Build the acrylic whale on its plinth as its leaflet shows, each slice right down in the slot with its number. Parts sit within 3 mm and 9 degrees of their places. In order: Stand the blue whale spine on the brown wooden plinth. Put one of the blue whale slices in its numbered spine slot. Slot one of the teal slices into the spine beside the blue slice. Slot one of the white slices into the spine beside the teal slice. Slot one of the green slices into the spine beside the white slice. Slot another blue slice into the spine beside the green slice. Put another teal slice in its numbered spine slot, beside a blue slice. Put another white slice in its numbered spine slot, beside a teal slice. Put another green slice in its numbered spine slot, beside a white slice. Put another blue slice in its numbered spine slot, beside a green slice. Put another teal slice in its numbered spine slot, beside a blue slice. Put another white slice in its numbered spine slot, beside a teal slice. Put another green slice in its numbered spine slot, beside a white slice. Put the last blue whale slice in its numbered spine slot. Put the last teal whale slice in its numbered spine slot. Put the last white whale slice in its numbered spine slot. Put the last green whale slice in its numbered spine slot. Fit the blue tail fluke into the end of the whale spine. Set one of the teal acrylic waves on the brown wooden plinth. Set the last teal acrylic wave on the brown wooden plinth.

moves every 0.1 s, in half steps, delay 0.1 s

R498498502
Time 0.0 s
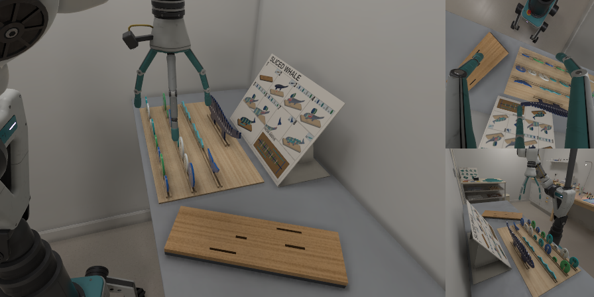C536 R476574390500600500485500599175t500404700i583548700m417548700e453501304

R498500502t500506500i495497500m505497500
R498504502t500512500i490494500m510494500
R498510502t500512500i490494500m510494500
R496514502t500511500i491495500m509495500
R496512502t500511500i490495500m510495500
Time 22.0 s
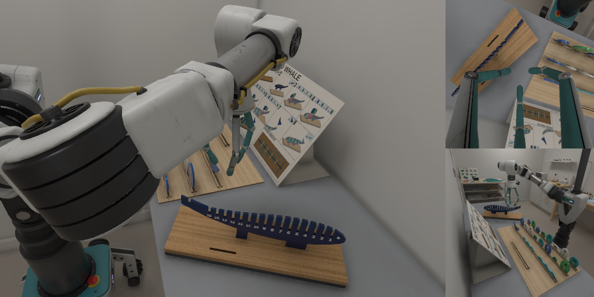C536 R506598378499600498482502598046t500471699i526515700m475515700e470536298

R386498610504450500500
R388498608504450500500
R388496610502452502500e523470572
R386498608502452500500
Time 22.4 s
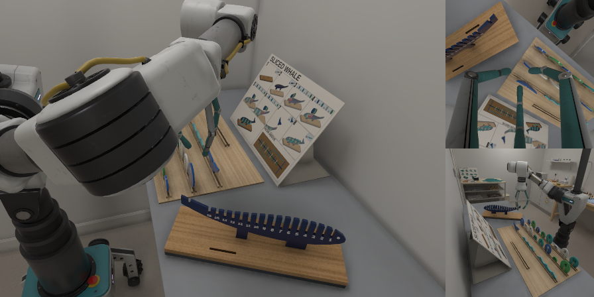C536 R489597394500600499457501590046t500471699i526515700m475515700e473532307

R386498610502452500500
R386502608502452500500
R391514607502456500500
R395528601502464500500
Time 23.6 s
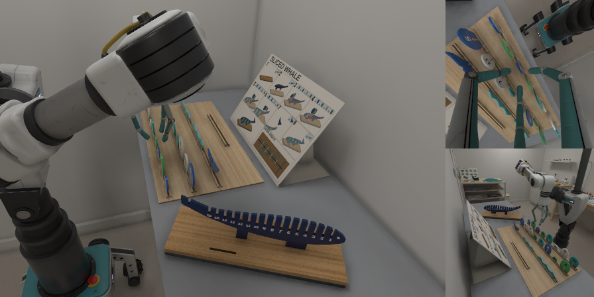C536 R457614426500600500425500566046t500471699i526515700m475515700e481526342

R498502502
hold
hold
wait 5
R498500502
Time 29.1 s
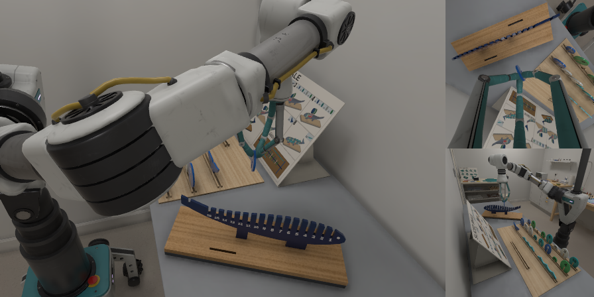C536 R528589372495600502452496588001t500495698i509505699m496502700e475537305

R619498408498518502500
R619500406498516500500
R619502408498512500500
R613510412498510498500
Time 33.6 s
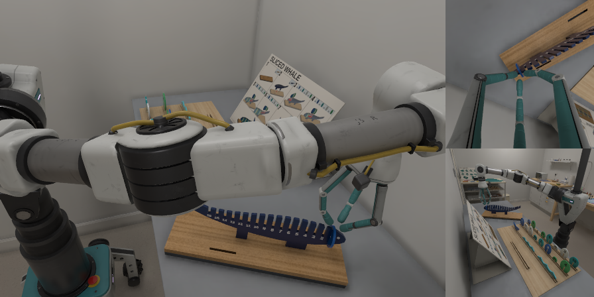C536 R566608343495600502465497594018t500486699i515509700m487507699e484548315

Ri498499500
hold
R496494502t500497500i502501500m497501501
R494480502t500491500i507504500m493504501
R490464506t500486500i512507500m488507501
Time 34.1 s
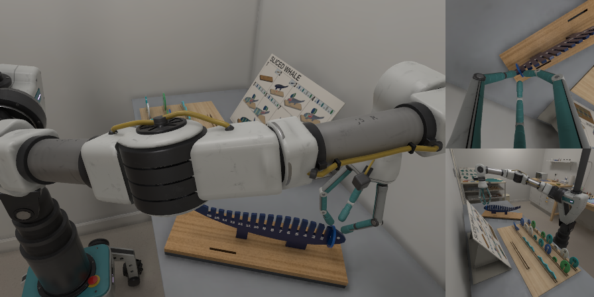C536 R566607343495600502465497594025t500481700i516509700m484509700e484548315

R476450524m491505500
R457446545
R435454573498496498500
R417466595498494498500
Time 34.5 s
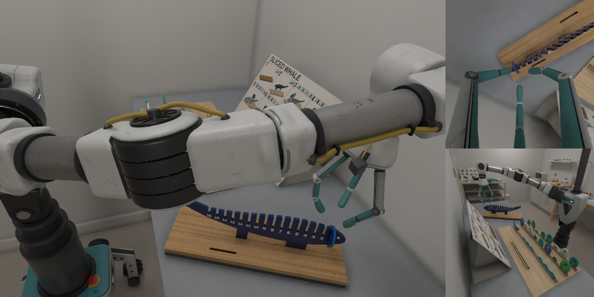C536 R562600348495600502465497594046t500470700i526515700m475514700e483544314

R402478613500490498500
R396488621500488500500
R394494623502486500500e490484494
R392496625502484500500e496486504
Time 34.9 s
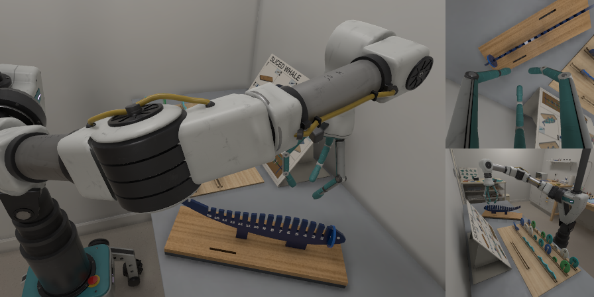C536 R548598365497600501460498592046t500470700i526515700m475514700e480541311

R392496625502484500500e498482512
R390496625500482500500e504488520
R392496623500482500500e508484532
R392498623500482500500
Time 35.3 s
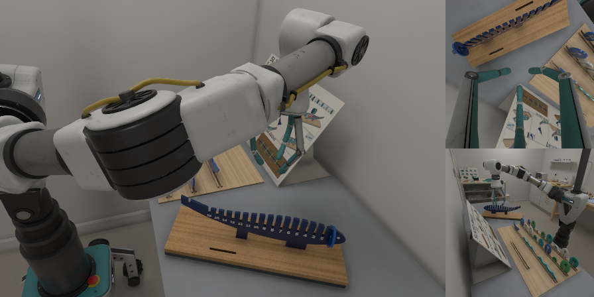C536 R532598384497600500452498588046t500470700i526515700m475514700e480538313

R392498623502484500500
R392498623502484500500
R392498625502484498500
R392498625500482498500
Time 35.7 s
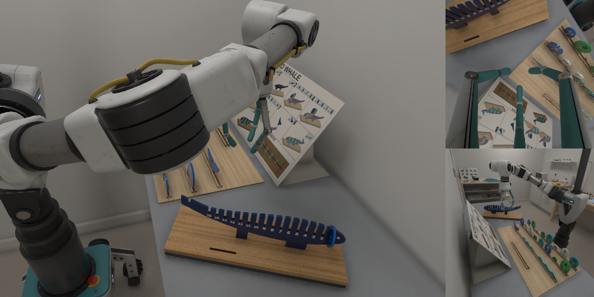C536 R516598402498600500445499583046t500470700i526515700m475514700e481535321

R392498625500482500500
R394498623500482500500e509476584
R394498623502482500500
R394498623502484498500
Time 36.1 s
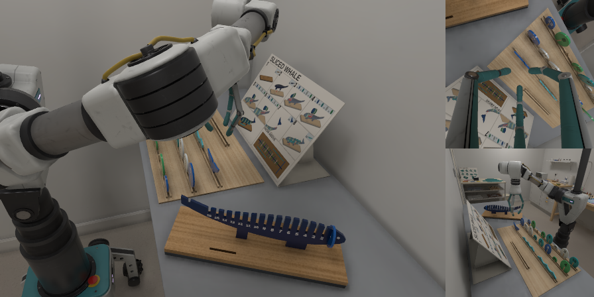C536 R503598418499600500438499578046t500470700i526515700m475514700e483532330

R392498623502484498500
R392498623500484498500
R392498625500484500500
R394500625500484500500
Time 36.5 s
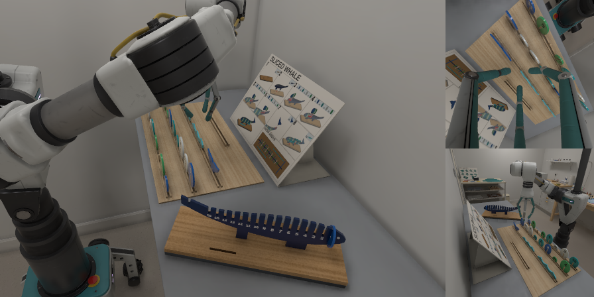C536 R485598439500600500431500572046t500470700i526515700m475514700e483527350

R394510623500486500500
R398524617500488500500
R411548603
R425566585502494500500
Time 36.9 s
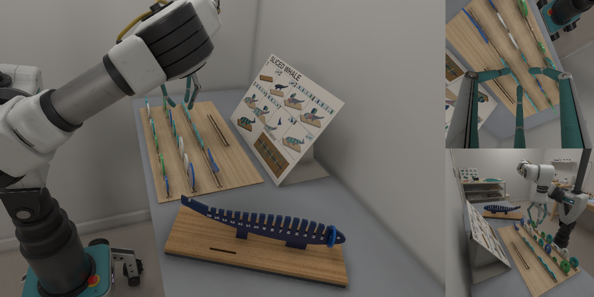C536 R470601457500600499426500567046t500470700i526515700m475514700e480527369

R447576559e497524560
R468572536e501524540
R482556518e504518520
R490538508e508520510
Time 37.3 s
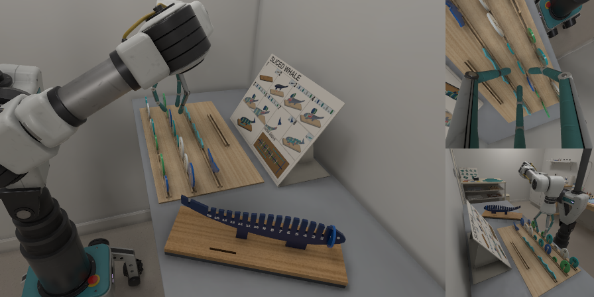C536 R464612464500600500425500566046t500470700i526515700m475514700e479530377

R494520502
hold
hold
hold
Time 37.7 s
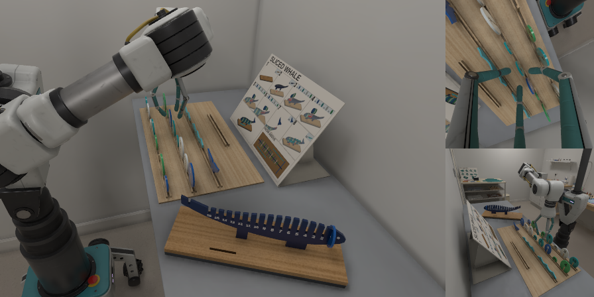C536 R463614464500600500425500566046t500470700i526515700m475514700e480531377

hold
hold
hold
R500498502
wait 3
R498500500
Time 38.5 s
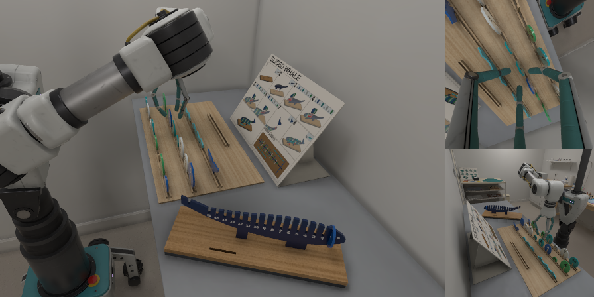C536 R464615464500600500425500566046t500470700i526515700m475514700e480531377

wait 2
R498512500t500506500i495497500m505497500
R496526502
R496540502t500506500i495497500m505497500
R496544502t500506500i495497500m505497500
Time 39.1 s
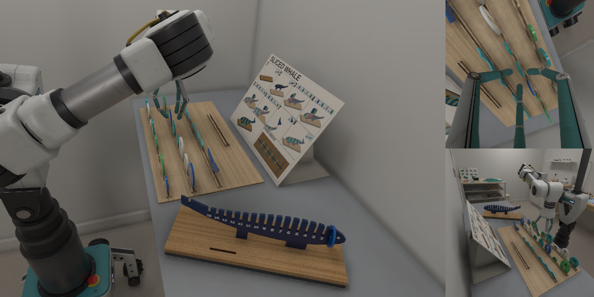C536 R464618464500600500425500566034t500476700i521512700m480511700e481533377

R498538502500500498500t500506500i495497500m505497500
R498526500t500506500i495497500m505497500
R496514500t500506500i495497500m505497500
Rt500506500i495497500m505497500
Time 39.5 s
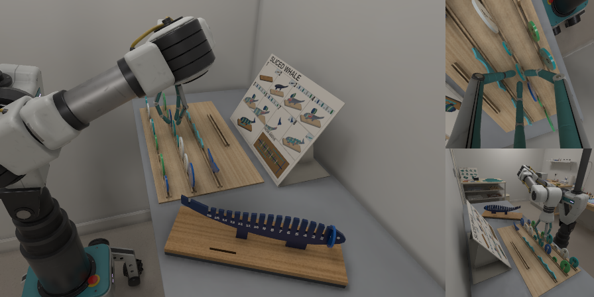C536 R464623464500600500425500566019t500484700i515509700m486508700e482535378

Rt500506500i495497500m505497500
R498500502t500506500i495497500m505497500
Rt500506500i495497500m505497500
Rt500506500i499499500m505497500
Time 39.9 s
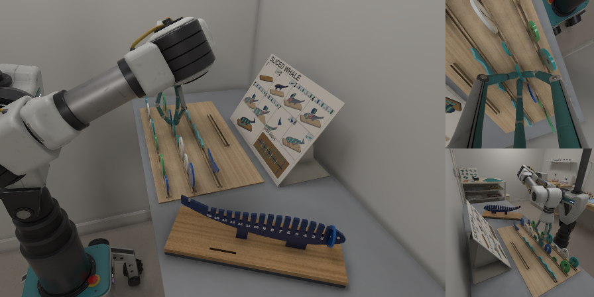C536 R464623464500600500425500566007t500491700i510506700m491505700e482535378

Rt500500499m506497499
Rt500504498i494496497m504498498
Rt500509496i486492494m509496495
Rt500514495i481489492m514493493
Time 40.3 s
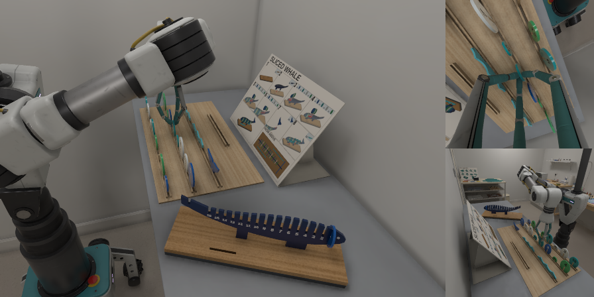C536 R464623464500600500425500566003t500493699i510505700m494502700e482535378

Rt500514495i481489492m516493493
Rt500512495m516492493
R498494502
R498480502
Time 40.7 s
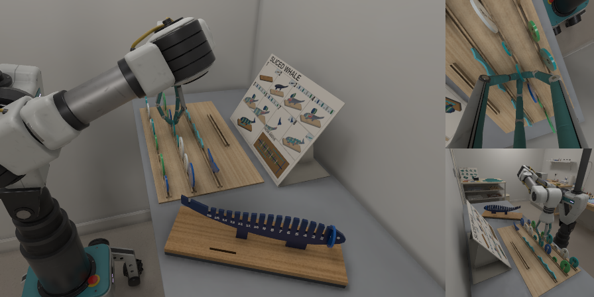C536 R464623464500600500425500566001t500495699i509506700m495502699e482535378

R498458502
R498424500
R498392498
R504368492
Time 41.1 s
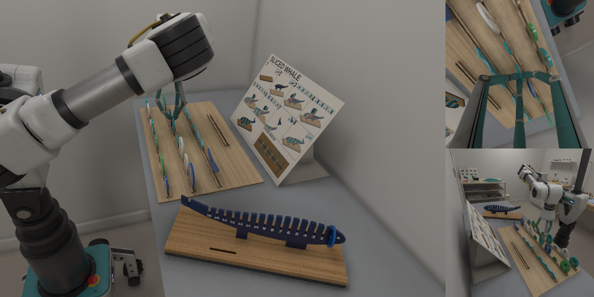C536 R464617464500600500425500566001t500495699i509506700m495502699e481533378

R510354484
R524362466498502500500
R539376449498504502500
R557408425498506502500
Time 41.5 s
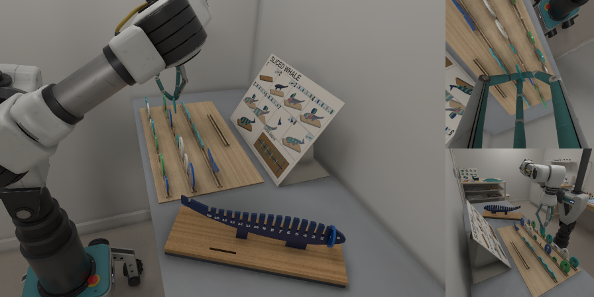C536 R467594460500600500426500567001t500495699i508506700m495502699e477524372

R573436407500508502500
R586464391500512502500
R592482381500514502500
R596492377500516500500e514514382
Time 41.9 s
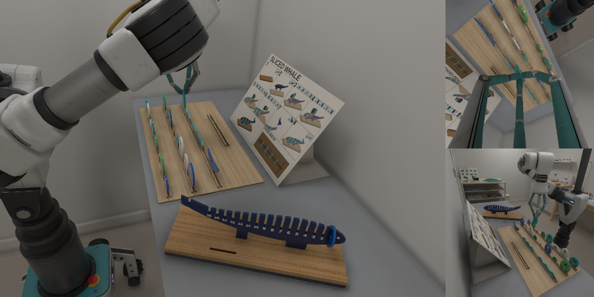C536 R479586445499600501429499571001t500495699i508506700m495502699e480523356

R598496377500516500500
R596498377498518502500
R596498377498518502500
R598498377498518502500
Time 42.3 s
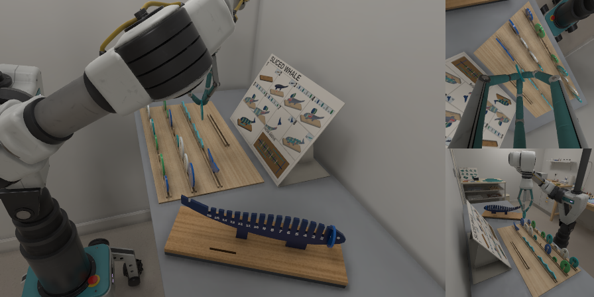C536 R494586427498600501436498577001t500495699i508506700m495502699e481526339

R598498375498518502500
R598498375500516502500
R596498375498516502500
R598500377498518502500e491524430
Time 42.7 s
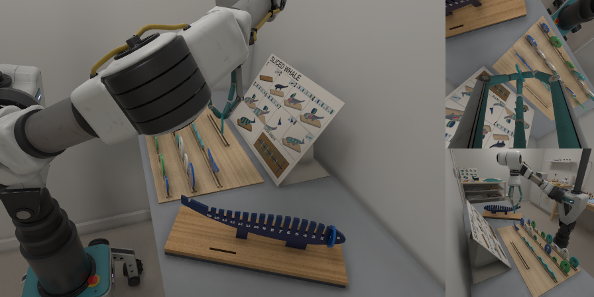C536 R507586410497600501442497581001t500495699i508506700m495502699e481529328

R596498377498518502500t500511497i481489492
R598498377498518500500
R596498375498518500500
R598498377500518500500
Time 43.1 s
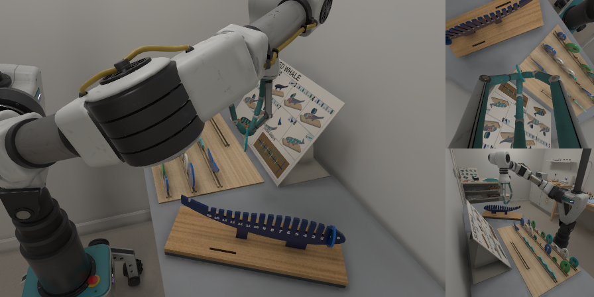C536 R524586389496600501451497587001t500495699i508506700m495502699e479534316

R598498375500518502500
R598498377498516502500
R598498375498516502500
R596498377498514500500
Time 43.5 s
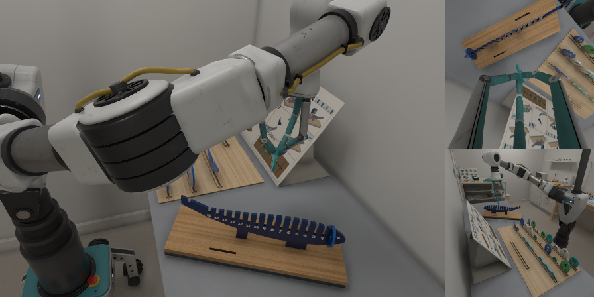C536 R538586373494600502458496591001t500495699i508506700m495502699e479536312

R596500377498512500500
R592508381
R586516389498506500500
R567526411
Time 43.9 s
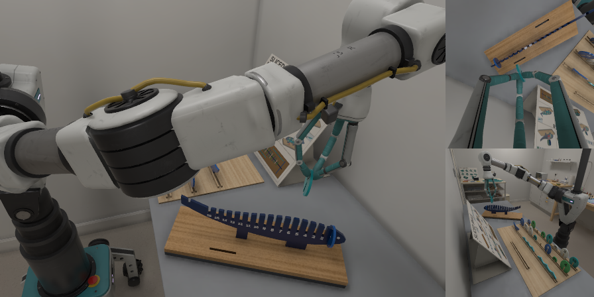C536 R554587352493600502464495593001t500495699i508506700m495502699e481539314

R549534435498502498500
R529532460
R512526480
hold
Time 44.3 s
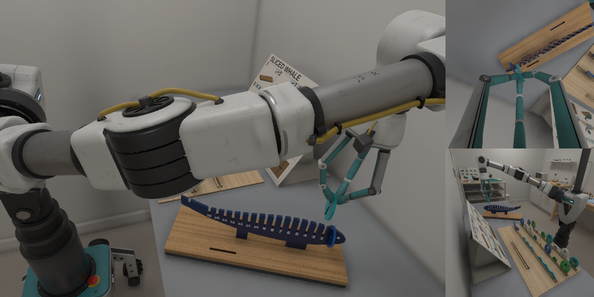C536 R561592344493600502464496593001t500495699i508506700m495502699e483542315

hold
hold
hold
hold
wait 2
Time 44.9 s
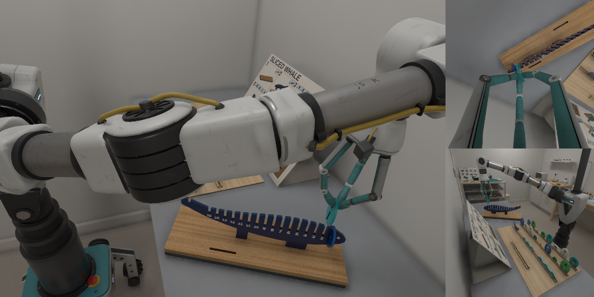C536 R561593344494600501464496593001t500495699i508506700m495502699e483543315

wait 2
R496504502500494496500
R494514502500490494500e496502486
R494528502500490494500
R494538502
R496546502500496498500
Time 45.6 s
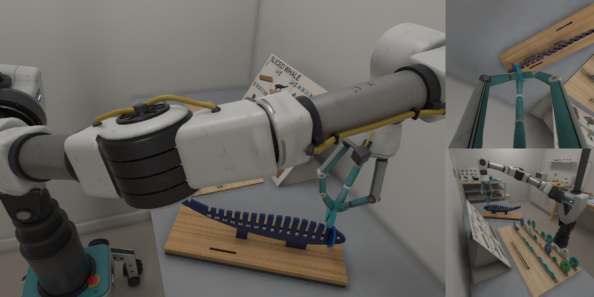C536 R561597344496600501460498592001t500495699i508506700m495502699e481543312

R498550502
R496552502
R496550502
R496540502
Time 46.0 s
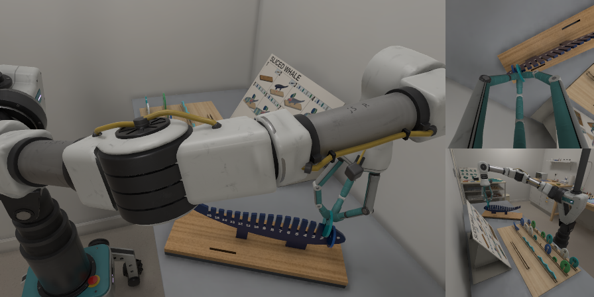C536 R561605344497600501459498591001t500495699i508506700m495502699e481546309

R496528500
R496516502
hold
hold
